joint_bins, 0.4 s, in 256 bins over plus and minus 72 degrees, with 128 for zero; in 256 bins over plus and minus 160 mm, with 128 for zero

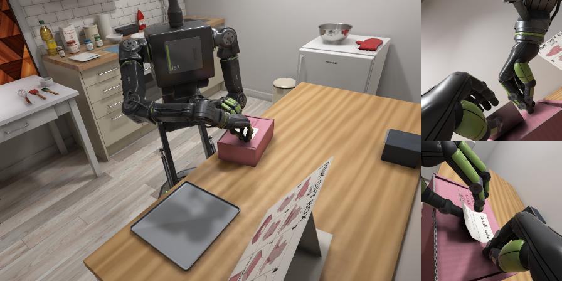R joints 64 10 -61 67 98 -67 -58, 503 88 934, -3 26 -97, -14 96 26, 0, tips 11 53 119, 20 45 124, 2 56 125, -12 50 120, -28 53 110. L joints 8 8 -59 115 -87 -89 66, 423 94 970, 76 45 -47, -42 -20 -88, 19, tips 15 -30 124, 21 -63 125, 4 -64 125, -13 -64 121, -27 -66 109. Torso joints 434. Base. Camera 1320 -286 1519, -80 25 -55, 34 94 -7

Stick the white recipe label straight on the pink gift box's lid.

128 128 128 128 128 128 128 0 127 118 132 130 134 130 128 130 129 127 129 128 128 128 128 127 128 127 126 127 128 130 51 128 128 128 128 128 128 128 128 128 128 128 128 128 128 128 128 128 128 128
